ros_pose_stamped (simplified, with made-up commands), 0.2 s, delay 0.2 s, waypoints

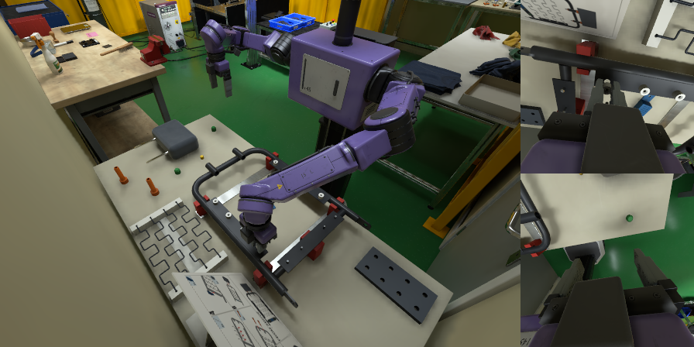R 340 -350 253, 0 0 -100, 0 -100 0, 94. L 640 228 103, 0 0 -100, 0 -100 0, 17. Base. Camera 848 488 750, -45 -52 -73, -75 66 -2
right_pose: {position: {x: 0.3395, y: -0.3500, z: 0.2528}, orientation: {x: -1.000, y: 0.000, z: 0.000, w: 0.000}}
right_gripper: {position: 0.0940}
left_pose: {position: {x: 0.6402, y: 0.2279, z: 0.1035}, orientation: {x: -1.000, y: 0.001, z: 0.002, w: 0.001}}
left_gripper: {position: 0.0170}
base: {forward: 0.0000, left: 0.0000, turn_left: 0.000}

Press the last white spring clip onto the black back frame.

right_pose: {position: {x: 0.3396, y: -0.3498, z: 0.2531}, orientation: {x: -1.000, y: 0.000, z: 0.000, w: 0.000}}
left_pose: {position: {x: 0.6409, y: 0.2286, z: 0.0873}, orientation: {x: -1.000, y: 0.000, z: 0.001, w: 0.002}}
left_gripper: {position: 0.0000}
base: {forward: 0.0007, left: -0.0001, turn_left: 0.000}
